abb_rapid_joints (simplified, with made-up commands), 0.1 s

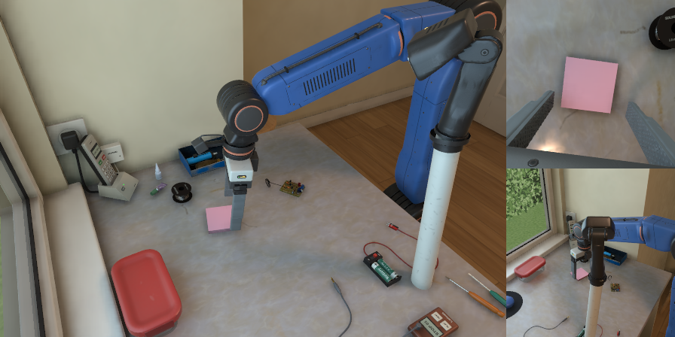R joints -80 2 107 -1 66 10, 370 485 783, 3 9 -100, 95 -32 0, 104. Camera -206 752 1418, 68 -38 -63, -48 -88 1
MoveAbsJ [-80.4,1.7,107.1,-1.2,65.8,9.6], v10, fine, tool0;
g_MoveTo 103.8;

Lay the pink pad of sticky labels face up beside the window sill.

MoveAbsJ [-80.6,2.9,107.3,-1.3,63.9,9.4], v150, fine, tool0;
